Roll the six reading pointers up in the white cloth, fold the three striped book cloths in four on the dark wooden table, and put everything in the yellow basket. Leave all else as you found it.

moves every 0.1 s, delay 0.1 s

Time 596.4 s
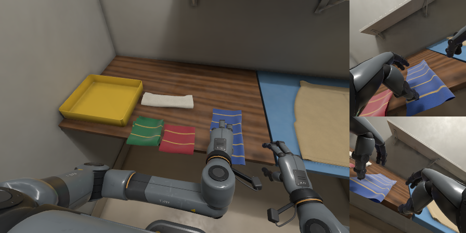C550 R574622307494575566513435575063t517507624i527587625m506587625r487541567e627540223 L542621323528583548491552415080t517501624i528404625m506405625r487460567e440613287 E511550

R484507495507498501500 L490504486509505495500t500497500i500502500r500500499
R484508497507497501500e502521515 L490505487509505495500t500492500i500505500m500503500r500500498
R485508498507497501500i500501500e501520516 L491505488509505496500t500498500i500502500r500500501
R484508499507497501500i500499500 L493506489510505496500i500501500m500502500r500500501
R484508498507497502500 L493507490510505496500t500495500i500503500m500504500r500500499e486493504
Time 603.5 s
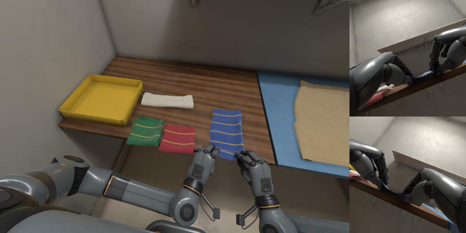C550 R556630314478547586509414550000t515537624i524551625m506550624r487541557e625569241 L535631318552546572491586451000t515461625i524447625m506449626r487459557e424608289 E511550

R502489509491500502500r500501499 L501490509491500502500r500498499
R502488510489500503500 L501488510489500502500
R502487511488501503500 L502486511488501502500
R503485513487501502500 L502485512487501503500e496493507
R503484514486500503500 L502485513486501503500e498493508
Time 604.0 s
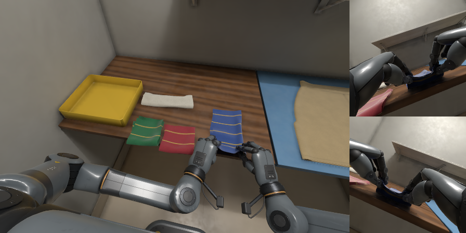C550 R557625318477561576512425564000t515537624i524551625m506550624r486543556e627559239 L536626323550560562488576436000t515460625i524447625m506449626r486457556e422606291 E511550

R503485514486500503500 L503485513486501503500e500494508
R503485515486500503500 L503484514486500503500e502494509
R503485515486500503500 L502484515486500503500
R504484516486501503500 L503485515486500503500
R504484516486501502500 L503485515486500503500
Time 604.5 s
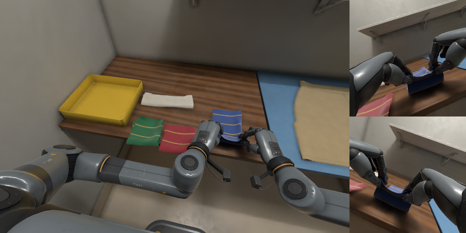C550 R559617327473579555516447583000t515537624i524551625m506550624r486543556e628544235 L538618331546579541484553416000t515460625i524447625m506449626r486457556e423602297 E511550

R504484516486500502500 L503485516486501503500
R503486516486500503500 L503486516486501503500
R504488517486501503500 L503489516486500503500e508488515
R504491517486501503500 L503491516486500503500e509487515
R504493516485500503500 L503493516486500503500e509488514
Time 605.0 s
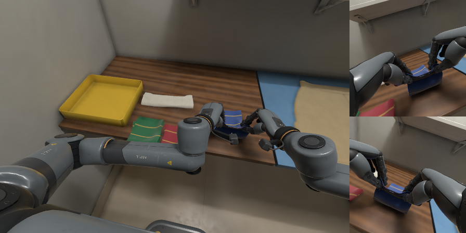C550 R560611334469589535518470594000t515537624i524551625m506550624r486543556e627538236 L539612339542588521482530406000t515460625i524447625m506449626r486457556e426598303 E511550

R504494516485500503500e495485517 L503494516485500503500
R503496517485501503500 L503496516485501503500
R504498518486501503500 L503498517485501503500
R504502518486500503500 L504502519486500503500
R504506520486500503500 L505506520486500503500
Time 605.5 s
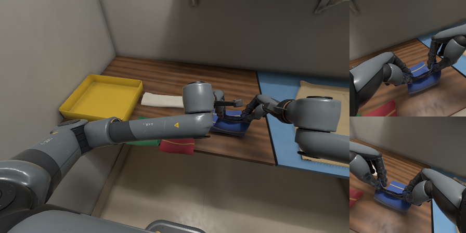C550 R562608343463593507519500598000t515537624i524551625m506550624r486543556e624530248 L541609348537592492481499402000t515460625i524447625m506449626r486457556e433591310 E511550

R504510521486501503500 L504510520487500503500
R504511521486501502500 L504512521487500503500
R505514520487500502500 L504514521488500502500
R505516521489500502500e483498534 L505516521489500502500
R504516520490501502500 L504517520490500502500
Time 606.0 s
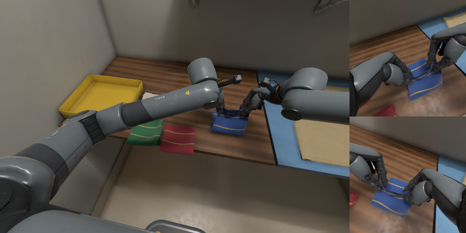C550 R564614353459590486518524595000t515537624i524551625m506550624r486543556e618526262 L543615357533590471482476405000t515460625i524447625m506449626r486457556e440588314 E511550

R504516519491501501500 L504517519491500501500
R504517517493500501500 L504517517493500501500
R503515515495500501500 L503515515496500501500
R503513512496500500500 L503513512497500501500
R502511510497500500500 L502511509497500501500
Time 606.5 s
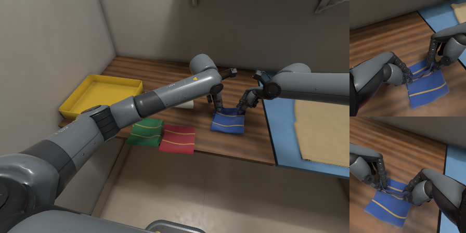C550 R566623362456586472517538591000t515537624i524551625m506551624r486543556e611531276 L544624367530585458482461409000t515460625i524447625m506449626r486457556e448585315 E511550

R502508508 L501509508
R501505506499500500500 L501507506499500500500
R501503502 L501503503
L500501501500499500500
R500500500
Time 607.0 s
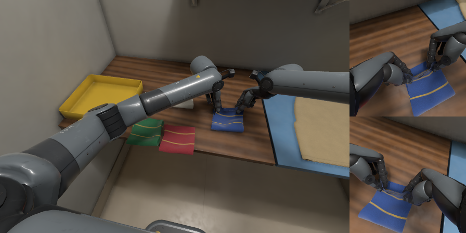C550 R567627366456584469517542589000t515537624i524551625m506551624r486543556e608536280 L545628370530584454482458411000t515460625i524447625m506449626r486457556e453584316 E511550

hold
hold
R501501501 L500501501
R501503503 L500503503
R500503503 L500503503
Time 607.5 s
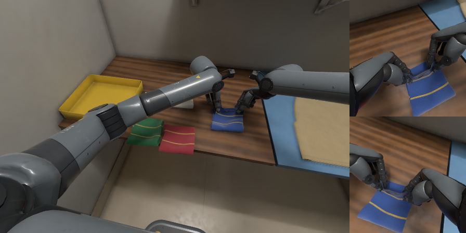C550 R567627366456585469517542589000t515537624i524551625m506551624r486543556e608536281 L545629371530584455483458411000t515460625i524447625m506449626r486457556e453584316 E511550

R500503503 L499503503
Rt503519493i499490496m500493496r500500502 Lt504479492i499510496m500510494r500501502
R500500500t502508497i500500499m500502498r500499505 Lt503493496i500501498m500500496r500502506
Rt502497499i501509500m500509500r500498508 L500499500t502505499i501492500m500492498r500501507
Rt502494500i501510499m500510500r500500507 Lt502508499i501489500m500490498r500502508
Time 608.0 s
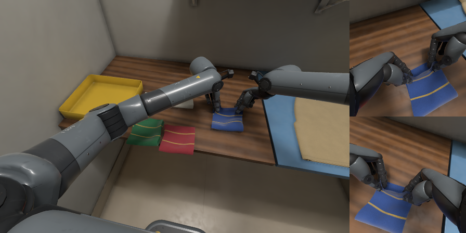C550 R567629367456584469517542589000t515538624i524552625m506552624r487542558e607537281 L545630372530584455483458411000t515460625i524446625m506448626r487458558e453584316 E511550

Rt501492500i501510499m500509501r500499505 Lt502510499i501492499m500491499r500501505
Rt500495501i501505500m500504501r500499503 Lt500506500i500497499m500495500r500501504
Rm500501500r500499502
R500499500t500499500i500501500m500501500 Lt500502501i500499501m500498501r500500501
Rt500498500i500502500m500502500 L500499500t500502500i500498500
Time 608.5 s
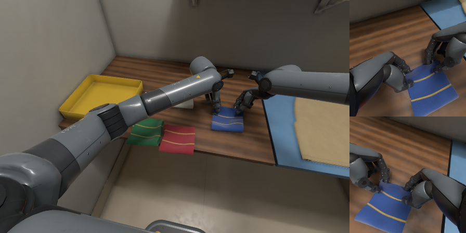C550 R567628367456584469517542589014t517531624i525562625m506562625r487540566e607537281 L545630372530584455483458411015t517469624i525437624m506437624r487460567e453584316 E511550

R500498501t500499500i500501500m500501500 L500498501i500499500
R500497502t500495500i500504500m500504500 L500497501t500504500i500496500m500496500
R500495502t500499500i500501500m500501500 L500496501t500501500i500499500m500499500
R500494501t500494500i501506500m500506500 L500494502t500506500i501494500m500495500
R501492501t500499500i500501500m500501500 L500492502t500501500i500499500m500499500
